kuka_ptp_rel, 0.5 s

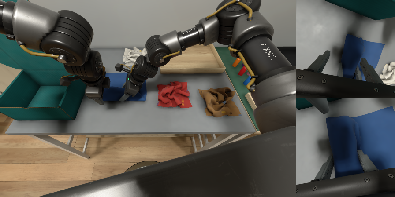R joints 98 18 -115 107 -33 -7 99, 514 13 19, 15 54 -83, 97 -24 2, 62. L joints 119 8 -116 120 -65 0 96, 478 93 97, 28 4 -96, 94 -23 26, 80. Torso joints 627. Base. Head -14 55. Camera 120 -17 512, 56 -14 -82, -24 -97 0

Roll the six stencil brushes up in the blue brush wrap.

R: PTP_REL {A1 -0.06, A2 -0.02, A3 0.07, A4 0.51, A5 -0.08, A6 -0.43, A7 0.18}
R: GRIP(55.6)
